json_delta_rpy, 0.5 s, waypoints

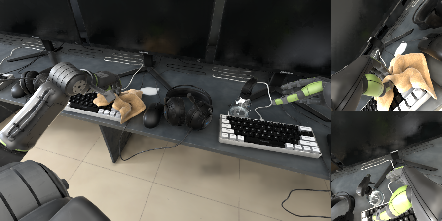R 612 18 157, -1 78 -63, 99 -9 -14, 90, tips 15 -6 124, 21 99 125, 4 99 125, -13 100 122, -28 100 105. L 397 504 61, 18 21 -96, -97 -14 -22, 4, tips 19 -42 123, 22 -61 125, 4 -61 124, -13 -57 119, -28 -59 111. Camera 89 50 478, 59 42 -69, 58 -81 0

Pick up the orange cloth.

{"right": {"position": {"x": 0.0, "y": -0.1, "z": 0.0}, "thumb": {"thumb_x": -0.2, "thumb_y": -0.3, "thumb_z": 0.2}, "index": {"index_x": 0.0, "index_y": -0.3, "index_z": -0.5}, "middle": {"middle_x": 0.0, "middle_y": 0.2, "middle_z": 0.0}, "ring": {"ring_x": 0.1, "ring_y": -0.9, "ring_z": -0.5}, "little": {"little_x": 0.1, "little_y": 0.1, "little_z": 0.0}}, "left": {"position": {"x": 0.7, "y": -0.2, "z": 19.4}, "grip": 0.00, "thumb": {"thumb_x": 0.2, "thumb_y": -2.4, "thumb_z": -0.8}, "index": {"index_x": -1.4, "index_y": 10.7, "index_z": -3.3}, "middle": {"middle_x": 0.8, "middle_y": 12.5, "middle_z": -4.3}, "ring": {"ring_x": 1.3, "ring_y": 9.3, "ring_z": -2.9}, "little": {"little_x": 2.0, "little_y": 4.3, "little_z": -2.0}}}
